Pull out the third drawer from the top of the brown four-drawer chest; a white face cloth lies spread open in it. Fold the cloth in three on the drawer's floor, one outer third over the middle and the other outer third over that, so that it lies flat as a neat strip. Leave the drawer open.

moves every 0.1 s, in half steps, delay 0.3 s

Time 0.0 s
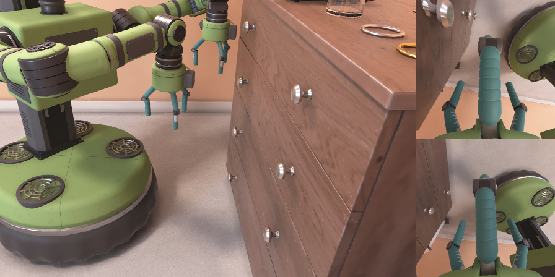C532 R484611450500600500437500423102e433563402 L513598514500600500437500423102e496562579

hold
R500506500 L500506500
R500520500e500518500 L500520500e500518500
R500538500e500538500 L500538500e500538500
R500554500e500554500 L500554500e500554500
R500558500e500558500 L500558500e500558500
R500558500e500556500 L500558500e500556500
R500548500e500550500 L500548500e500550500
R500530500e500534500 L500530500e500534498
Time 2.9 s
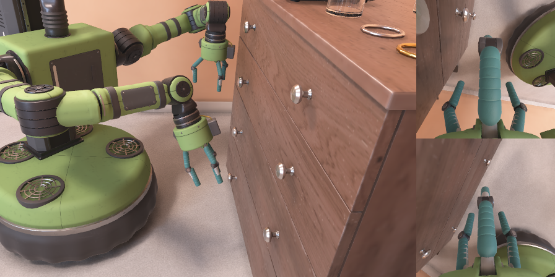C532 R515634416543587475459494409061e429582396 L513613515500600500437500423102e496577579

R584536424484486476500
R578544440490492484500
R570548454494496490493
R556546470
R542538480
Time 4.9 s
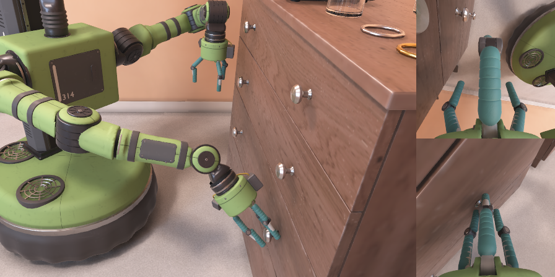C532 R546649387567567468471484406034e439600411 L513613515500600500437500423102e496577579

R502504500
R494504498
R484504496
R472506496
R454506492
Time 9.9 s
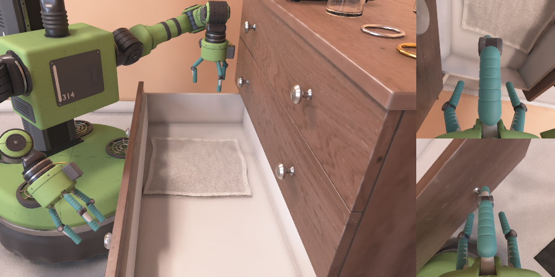C532 R448643381568566468471484405062e345592377 L513613514500600500437500423102e496577579

R500442500e498448500 L500440500e500444498
R500446500e498448500 L500444500e500446498
R500456500e500452500 L500456500e500454500
R500472500e502462500 L500474500e500466502
hold
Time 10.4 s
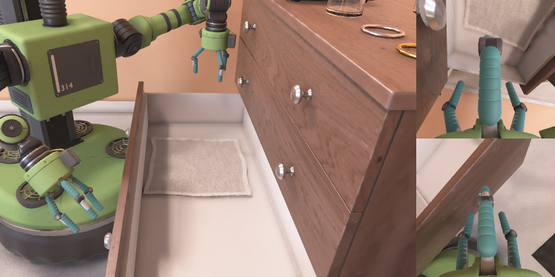C532 R448633381568566469471484405062e345583377 L513603514500600500437500423102e496568579

hold
hold
hold
hold
L496504490502502496500
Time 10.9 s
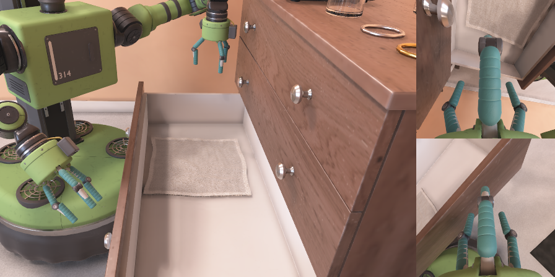C532 R448627381568567469471484405062e345576377 L513598515500600500437500423102e496561579

L492514478504504492483
L482530458506510484500e516478474
L474548440508514476466e526468454
L466562420512518470500e540452424
L460570408514520464480e546428388
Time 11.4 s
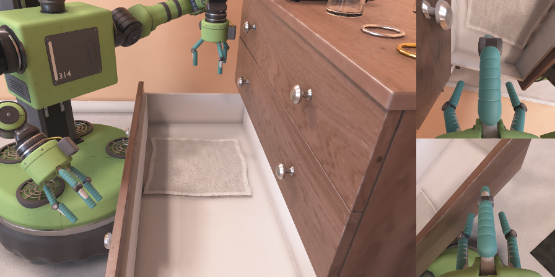C532 R448627381568566468471484405062e345576377 L513598513502600501436502423102e497559578

L458574402514522464500e546420352
L460576400512524464482e538428324
L474572402510526470500
L492568406510526476500
L522558412508526486500
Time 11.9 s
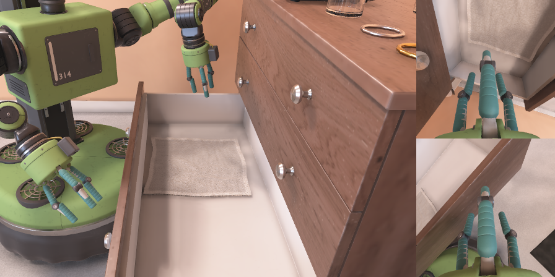C532 R448627381568566468471484406062e345576377 L506612496526596509430525433051e505547559

L544552416508526494500
L562546420506526498500
L570544422506526500500e516546458
L574542424506526502500e514550462
L576542424506526502500
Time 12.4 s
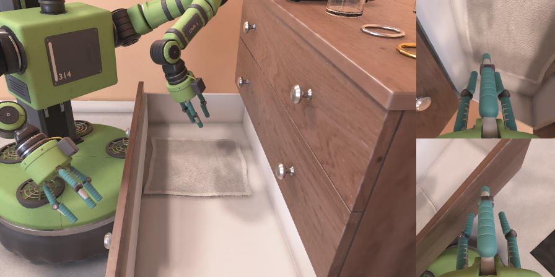C532 R448627381568567468471484405062e345576377 L505626475543590510424542451040e510544525

L576542424508528502500
L576542424508528502500
L576542424508528502500
L574542424506526502500
L570538430504524500500e490536444
